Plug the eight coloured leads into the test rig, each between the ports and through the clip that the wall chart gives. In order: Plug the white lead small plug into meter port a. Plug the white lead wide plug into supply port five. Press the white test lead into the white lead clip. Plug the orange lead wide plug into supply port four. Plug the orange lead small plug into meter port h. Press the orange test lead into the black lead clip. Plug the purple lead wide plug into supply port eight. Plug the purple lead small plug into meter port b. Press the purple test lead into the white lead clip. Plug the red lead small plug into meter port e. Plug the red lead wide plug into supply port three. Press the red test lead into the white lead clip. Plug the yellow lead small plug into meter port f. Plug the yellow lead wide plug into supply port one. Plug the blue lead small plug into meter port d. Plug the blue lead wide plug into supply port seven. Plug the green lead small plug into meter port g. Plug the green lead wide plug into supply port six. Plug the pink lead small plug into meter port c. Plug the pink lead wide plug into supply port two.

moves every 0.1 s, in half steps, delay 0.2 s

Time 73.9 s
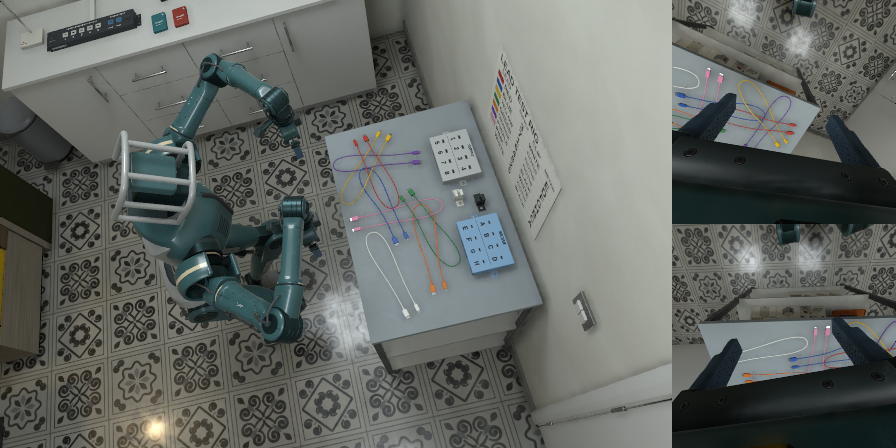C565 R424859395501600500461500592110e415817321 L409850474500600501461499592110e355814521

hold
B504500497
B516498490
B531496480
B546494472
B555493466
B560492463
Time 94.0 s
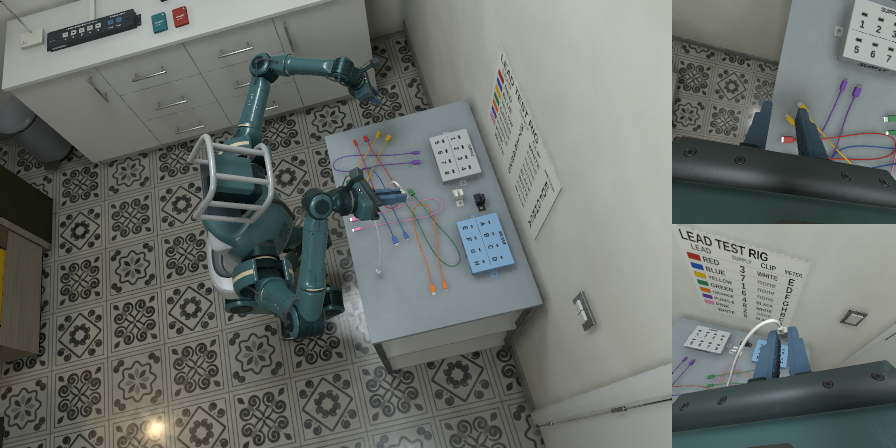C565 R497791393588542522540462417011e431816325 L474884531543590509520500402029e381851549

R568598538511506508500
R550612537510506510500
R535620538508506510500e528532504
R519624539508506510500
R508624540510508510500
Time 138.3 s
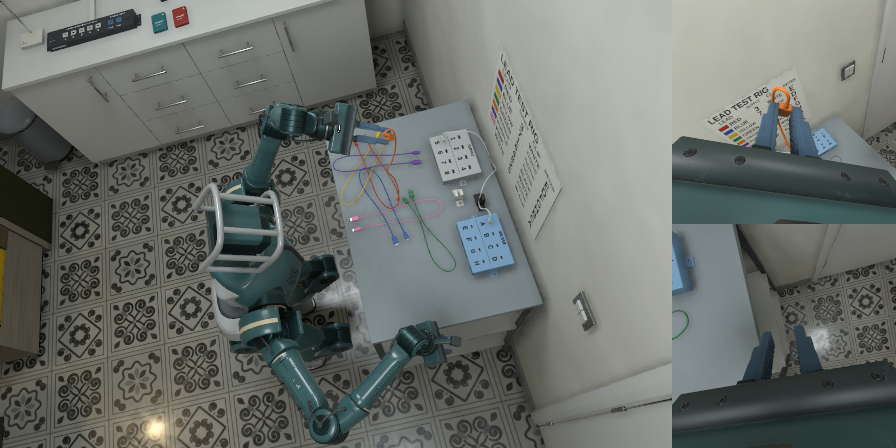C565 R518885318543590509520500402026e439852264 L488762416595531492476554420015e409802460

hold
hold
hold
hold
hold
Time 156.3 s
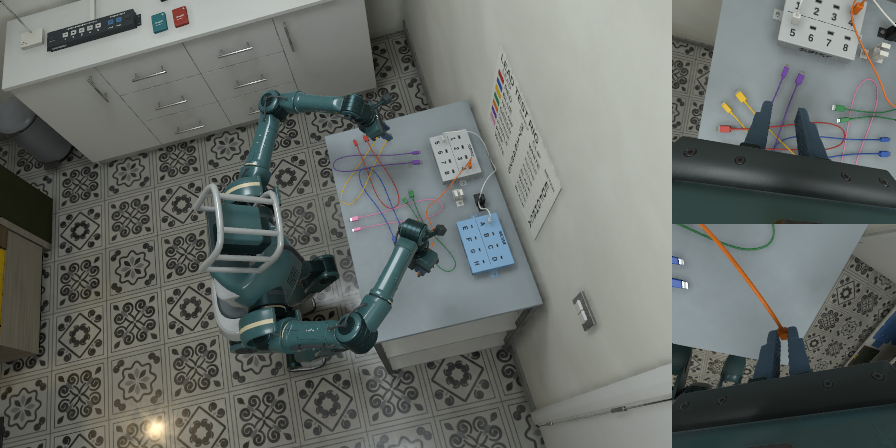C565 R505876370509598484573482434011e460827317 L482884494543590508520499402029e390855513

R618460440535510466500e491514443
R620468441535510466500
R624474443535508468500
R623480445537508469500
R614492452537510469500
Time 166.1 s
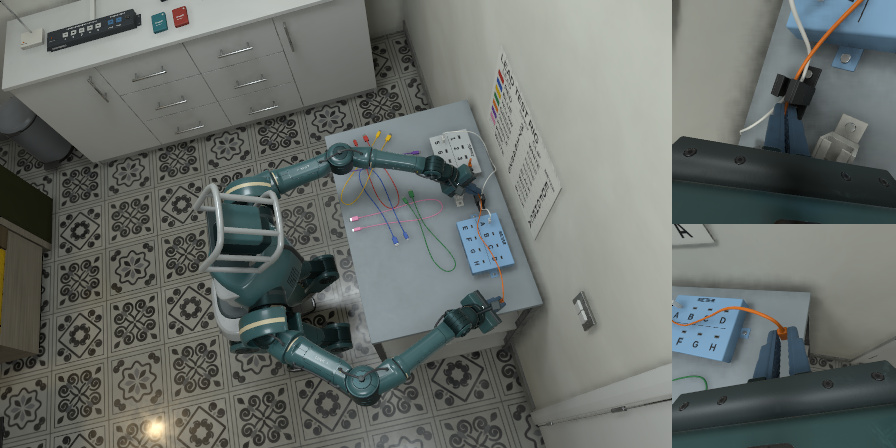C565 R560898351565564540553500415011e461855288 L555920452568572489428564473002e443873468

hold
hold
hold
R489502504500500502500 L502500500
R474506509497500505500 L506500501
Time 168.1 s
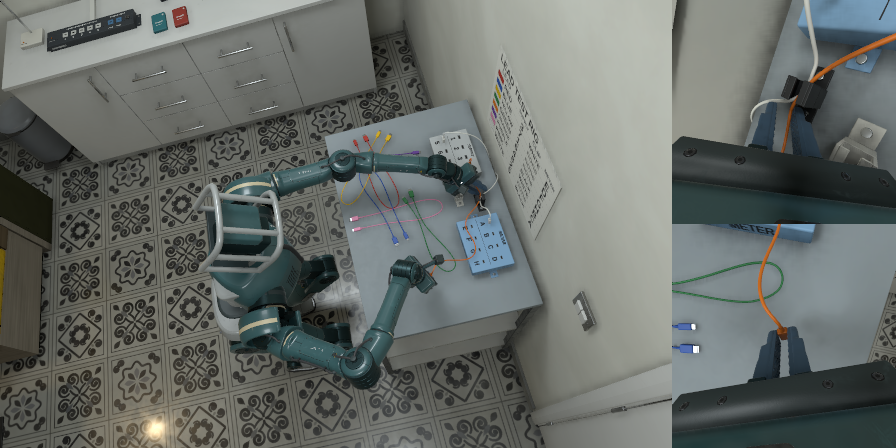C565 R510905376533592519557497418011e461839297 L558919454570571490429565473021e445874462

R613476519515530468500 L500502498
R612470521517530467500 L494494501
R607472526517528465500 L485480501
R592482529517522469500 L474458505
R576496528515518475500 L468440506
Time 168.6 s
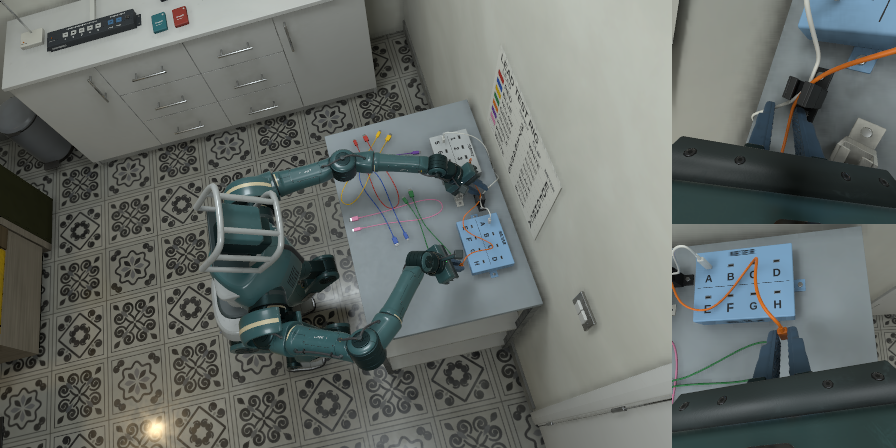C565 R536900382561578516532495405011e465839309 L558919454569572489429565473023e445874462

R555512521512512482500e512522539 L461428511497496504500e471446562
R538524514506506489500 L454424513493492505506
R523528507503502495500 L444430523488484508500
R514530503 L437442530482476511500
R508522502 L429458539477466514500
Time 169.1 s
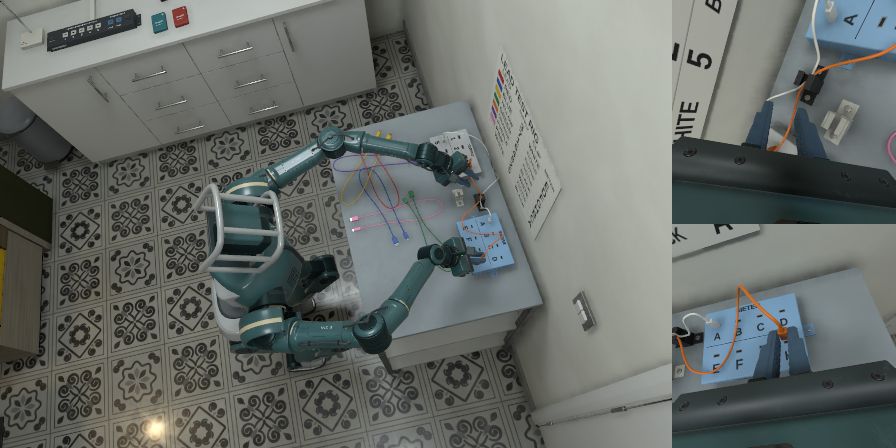C565 R552902388575565516520500402011e468844320 L548903456568572490429563468029e438863477

R504516501 L423474546474460515500
R502508500 L419482549473458515500
L419482549473456515500
L419482549473454515500
L419482549473454515500
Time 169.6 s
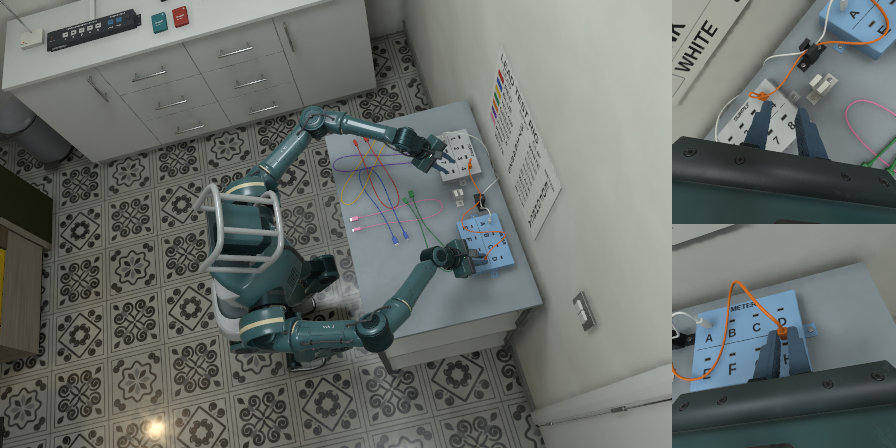C565 R553906388575564516520500402011e470848322 L528894467562578495439545434029e425855493

L419484549475454513500
L419484549477454514500e440486535
L419482549477452512500
L419482549477450512500
L419482549479450512500
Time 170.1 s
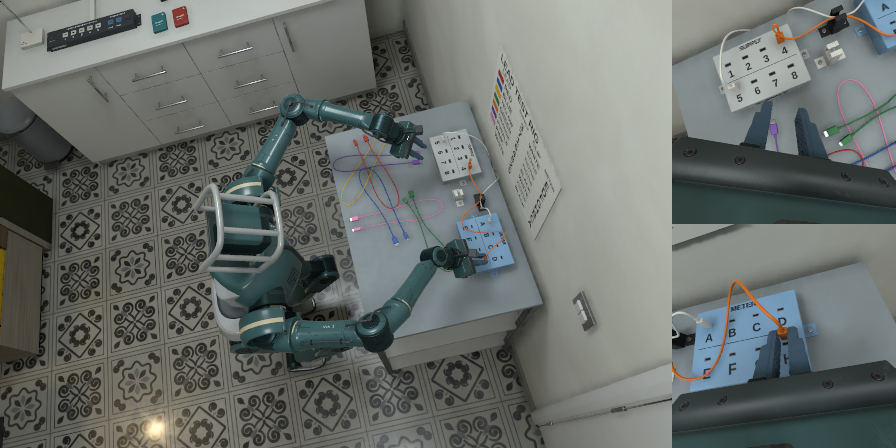C565 R553906388575564516520500402011e470848321 L507889479554584501469521407029e410852504

L421482549480452510500
L428484543482456509500
L440488537486462507500
L456492526491472506500
L472494519493482503500
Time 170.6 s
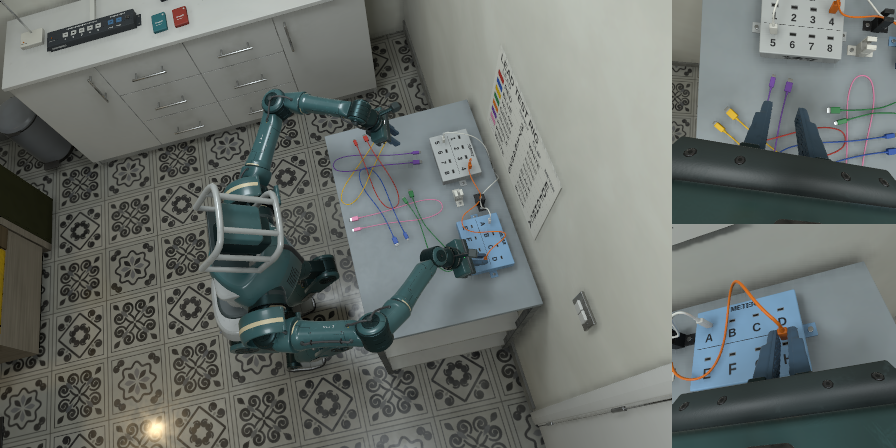C565 R553906388575564516520500402011e470848321 L487885491546589507509503400029e394852511

L486496509498492502500
hold
hold
hold
R497504504
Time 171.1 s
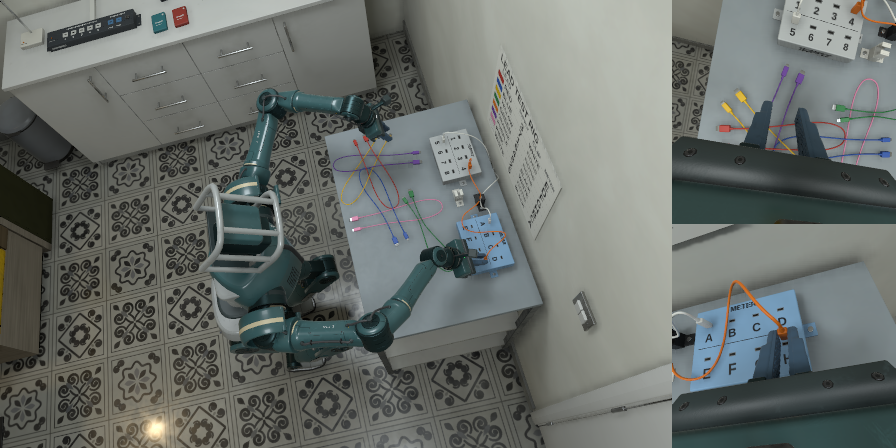C565 R553906388575564516520500402011e470848322 L482884494543590509520500402029e389852512

R495510505
R495514505
R498512502
R500510500
R502510500
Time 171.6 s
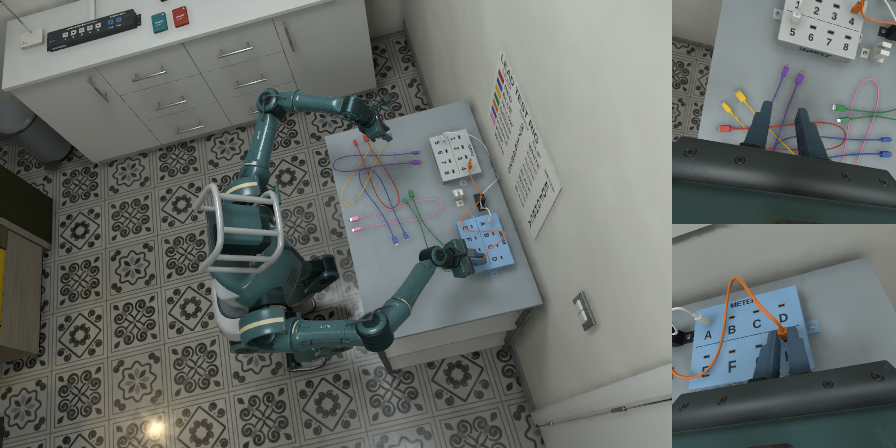C565 R552908389575564516520500402011e470849322 L482884494543590509520500402029e389852512

R502512500
R502512500
R500518500
R500524500
R500530498
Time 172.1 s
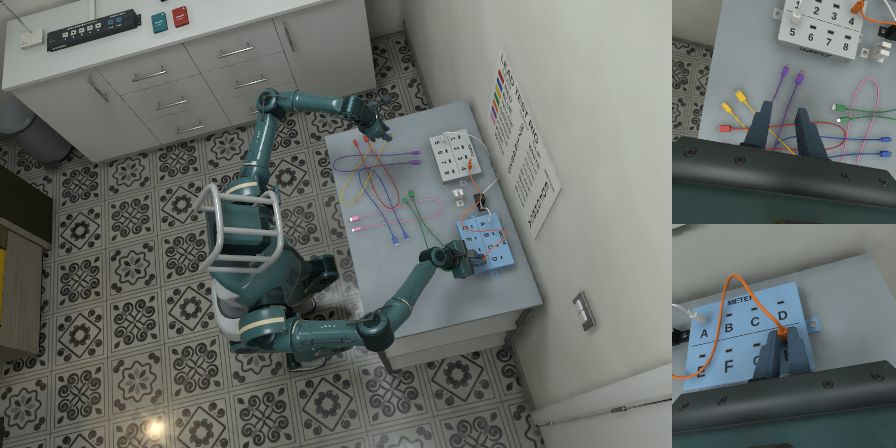C565 R553910389575564516520500402011e470850322 L482884494543590509520500402029e390852512

R500536498
R500534500
hold
R500520500
R500514500
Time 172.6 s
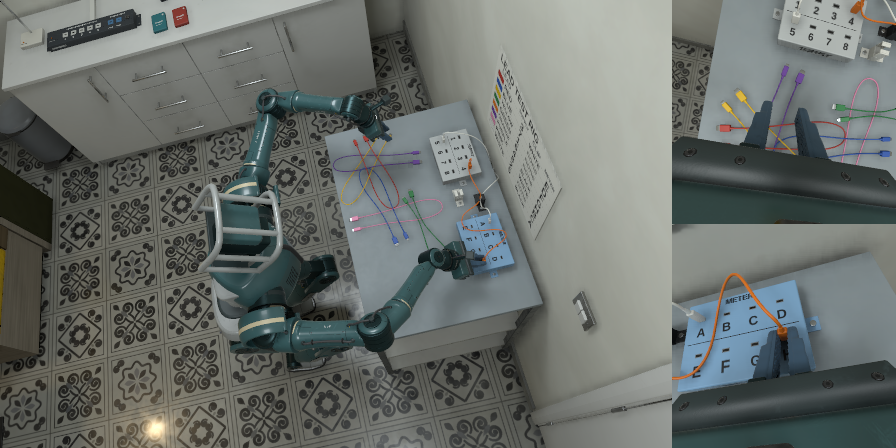C565 R553912389577562516520500402011e471852322 L482884494543590509520500402029e389852512

R500506500
R500498500
hold
hold
hold
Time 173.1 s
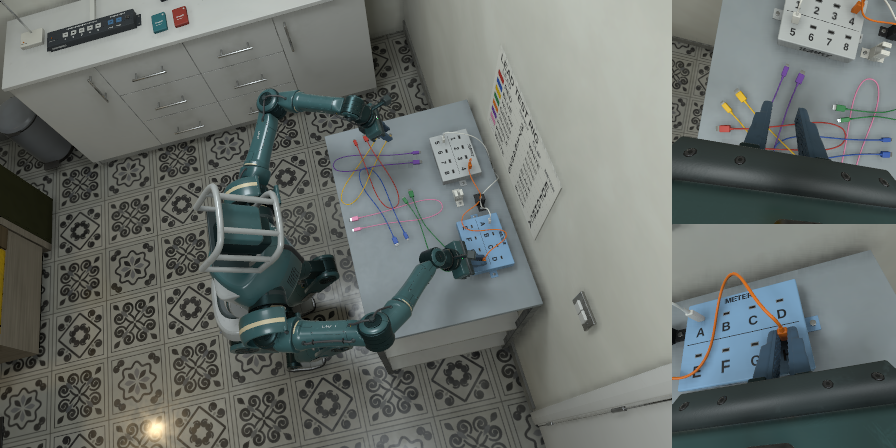C565 R553912389575564516520500402011e470851322 L482884494543590509520500402029e389852512

hold
R498496500
hold
hold
hold
R500498500
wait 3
R498498500500500500510
R498498500500500500509
R498498502
R500500500
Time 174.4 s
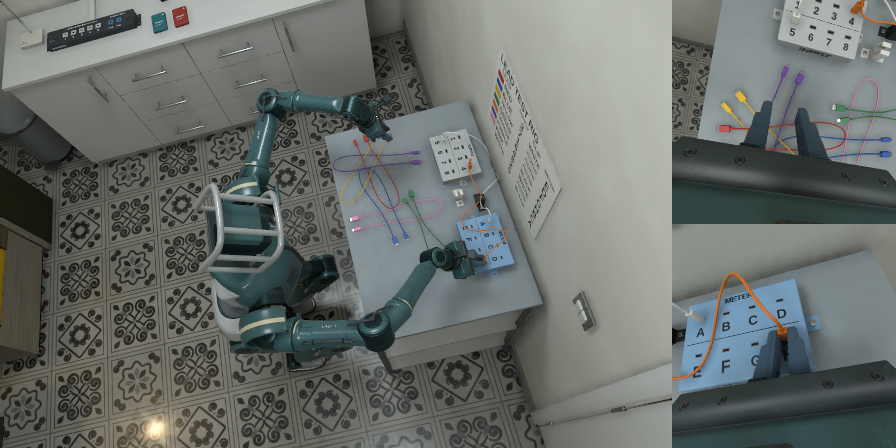C565 R553912389575564516520500402012e470851322 L482884494543590509520500402029e390852512

hold
hold
R498500500
R490494498
R482482496
R473466494
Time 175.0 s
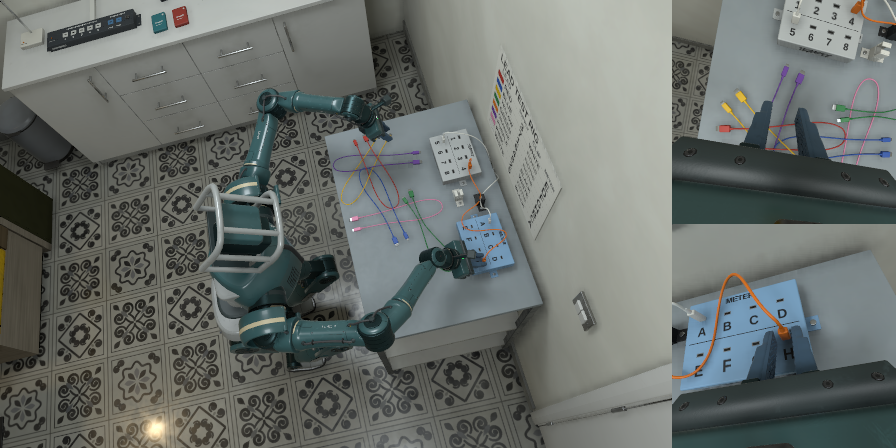C565 R552911389575564516520500402020e470851322 L482884494543590509520500402029e389852512

R462454494
R451440490
R445434489e478448467
R443440488
R449456490
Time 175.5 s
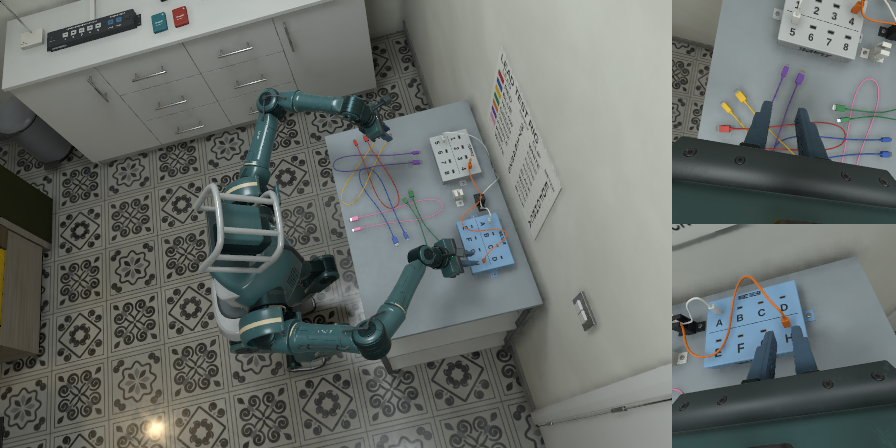C565 R543900387575564516520500402020e468844316 L482884494543590509520500402029e389852512

R459474492
R473488492
hold
hold
hold
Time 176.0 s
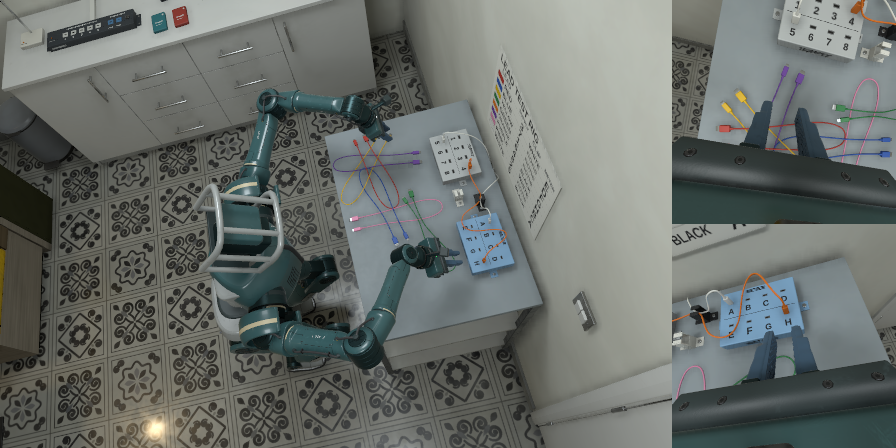C565 R532892385575564516520500402020e463836309 L482884494543590509520500402029e389852512

R500500502
hold
hold
B500502500
B500506500
B500512500
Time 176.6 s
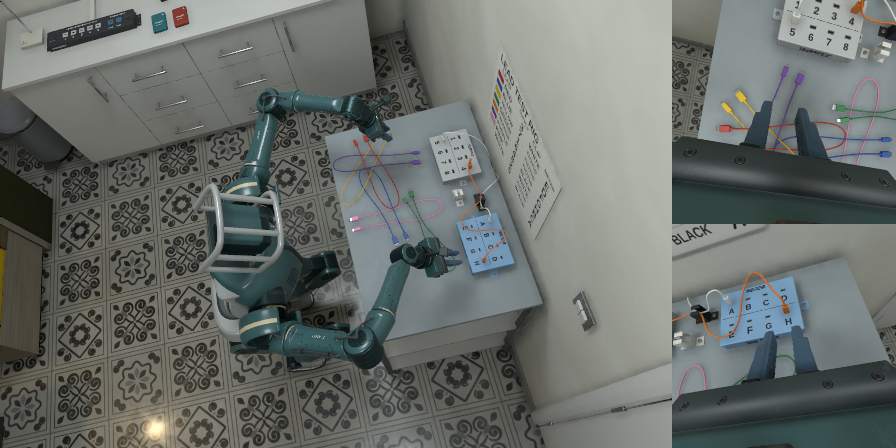C565 R532892385575564516520500402020e463836309 L482884494543590509520500402029e390852512

B500518500
B500523500
B500527500
B500531500
B500534500
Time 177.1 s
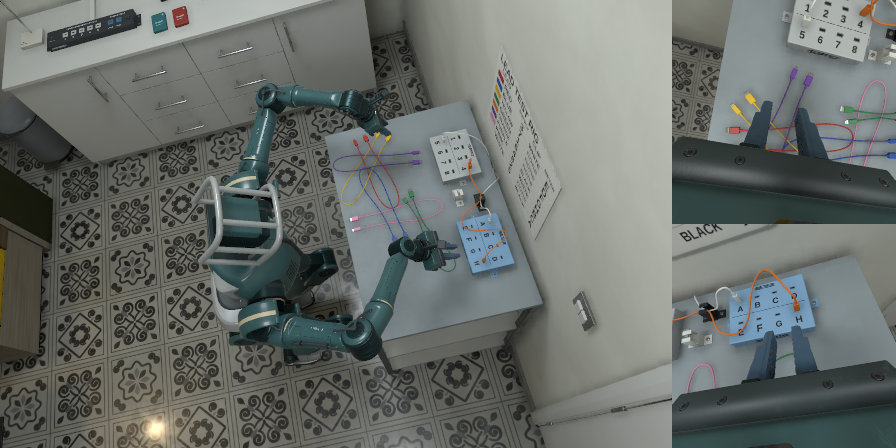C565 R531892392575564516520500402020e462836316 L481884501543590509520500402029e388852519

B500536500
B500537500
B500538500
B500538501
B500537501
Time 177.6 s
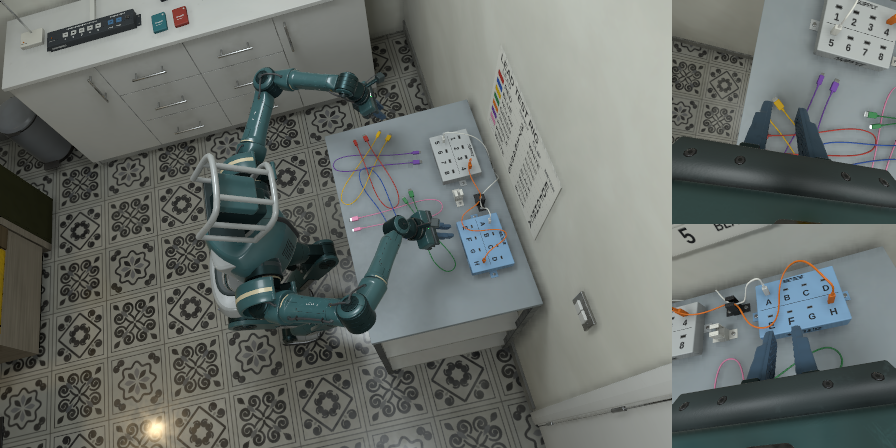C565 R527892409575564516520500402020e459836333 L477884518543590509520500402029e385852536

B500535500
B500532500
B500528500
B500524500
B500520500
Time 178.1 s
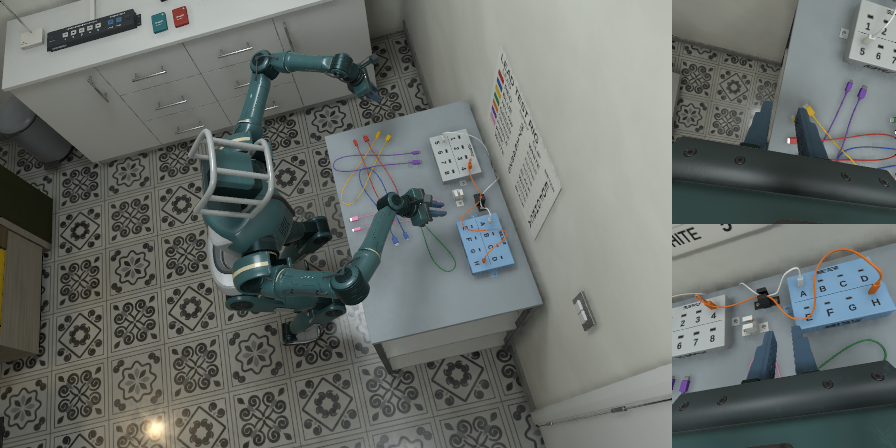C565 R524892428575564516520500402020e455836352 L473884537543590509520500402029e381852555

B499515500
B499509500
hold
hold
hold
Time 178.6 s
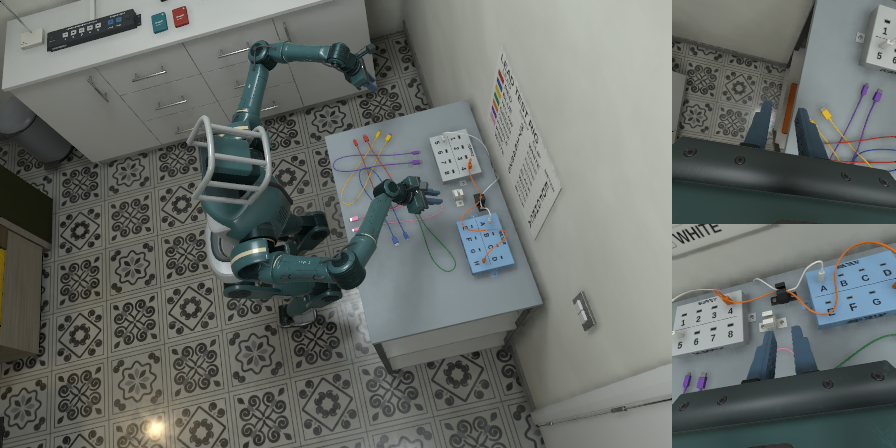C565 R521892437575564516520500402020e453836361 L471884546543590509520500402029e378852564

hold
R498500498500500500505
R497498485500500502500 L503502496502506500500
R494496468499500506500 L504502493506512501500
R487492442498500510500 L507504485510522500500
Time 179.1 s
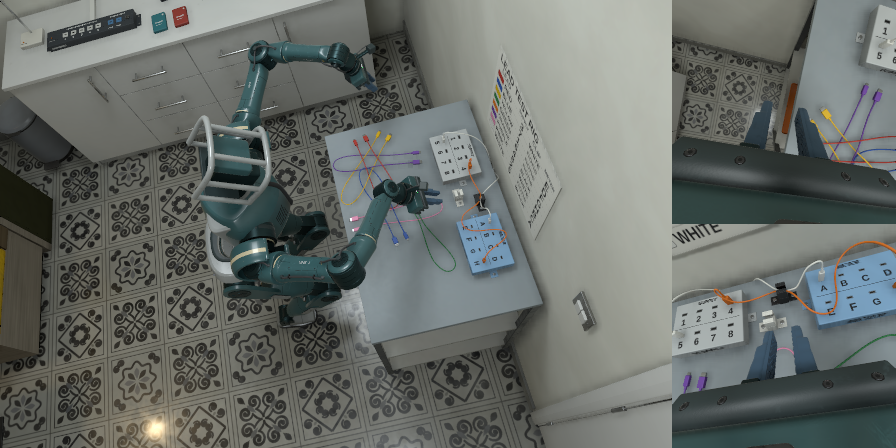C565 R521892437575564516520500402022e453836361 L471884546543590509520500402029e378852564

R482490417497500516500 L510506480515532499500
R477488393496500520500e459494412 L515508475518540500500
R476486379496500522500e450498406 L518508473520546500500
R473486372496500522500e443506407 L516508471522550500500
R473486370493500523500 L516510471523550499500
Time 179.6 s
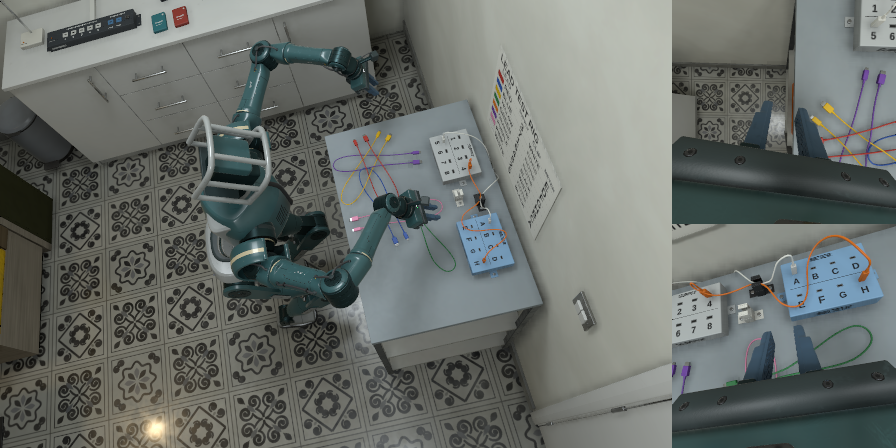C565 R518890420568572514520500402025e447835346 L473885542545589508498510401029e380852563

R471484370493500523500 L517510469523548499500
R473484372495500524500 L519508469523548499500
R477486383496500522500 L519508469525548499500
R482488400494500519500 L516510471525548499500
R486492428495502513500 L516510471525548499500
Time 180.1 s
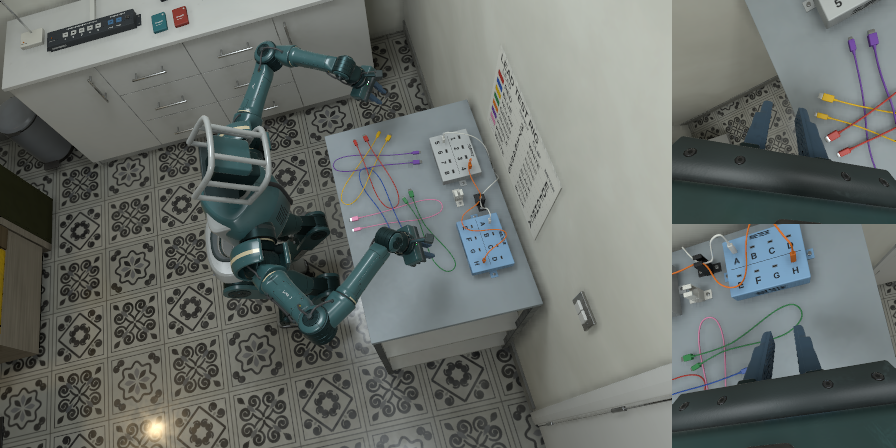C565 R511886386552585511520500402025e432840323 L478888534548588506456529415029e385852562

R489494453496502507500 L518508471525548497500e514490493
R495496476497500504500 L519508469525548497500e518494491
R500500492500500502500 L517508469525548497500e518496491
L517512469525548497500
L516510471527548497500
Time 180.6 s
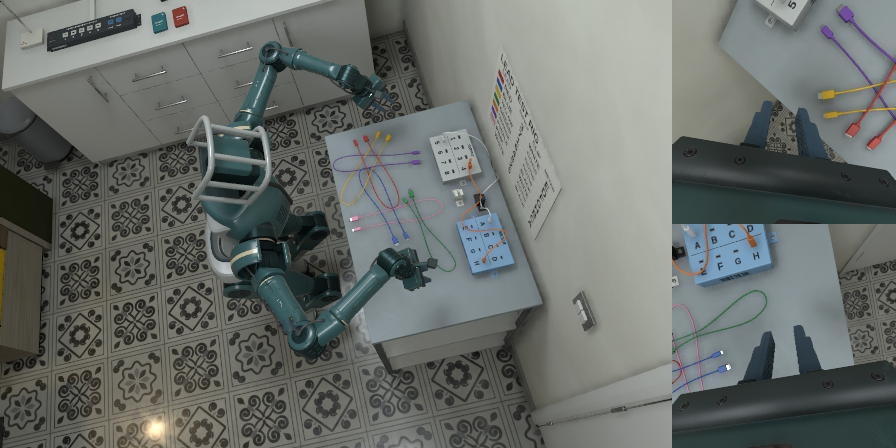C565 R507884369543590509520500402025e425844317 L482890526551586504426546450029e389851560

L516508471527548497500
L519508469527546497500
L519510469527546495500
L517510469527546495500
L516510471527546495500
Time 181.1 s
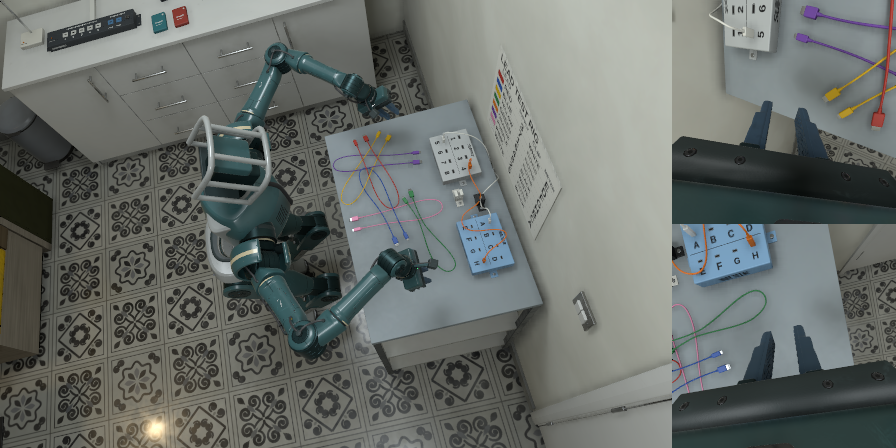C565 R507884369543590509520500402025e426844317 L487892518554584501416554497029e394851558

L516508471527546495500
L518510471527546495500e519492488
L516510471529546496500
L517508469530546494500
L517508469530544494500
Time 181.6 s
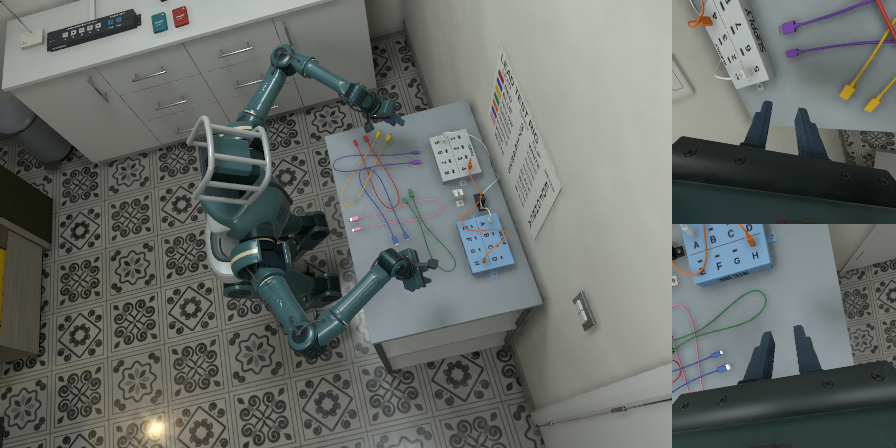C565 R507884369543590509520500402025e426844317 L491895511557582499427551545029e399851555

L518510471530544494500
L518510471530544494500
L516510471530544494500
L517510469530544494500
L517514469530542494500
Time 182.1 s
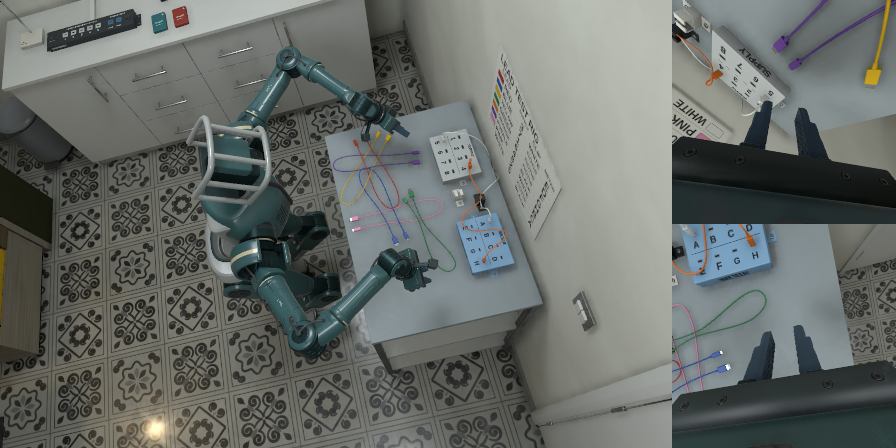C565 R507884369543590509520500402025e426844317 L496897503560580497455537582029e405850551

L519522469528540493500
L519536469528536493500
L517548469526534495500
L514554470519528496500e524512480
L513552476515522495500
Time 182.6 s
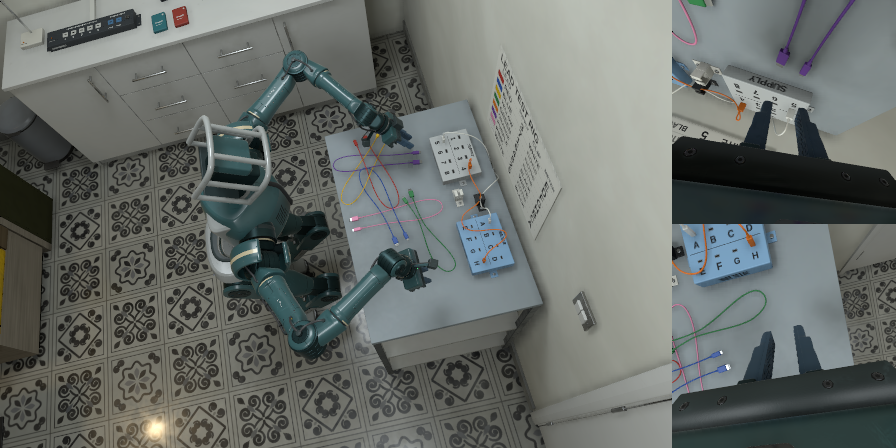C565 R507884369543590509520500402025e426844317 L501903495563578495491514599029e411851547

L510540482511514496500
L507526487507510497500
L504512493
hold
hold
